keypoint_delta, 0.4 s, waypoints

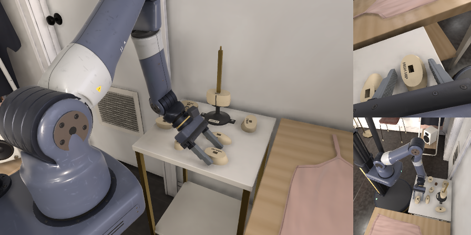R 90 488 553, 67 63 -40, -52 0 -86, 69. Base. Camera 507, -3 54 84, 100 5 0

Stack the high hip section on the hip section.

R500500499488500483512500521 B500500500
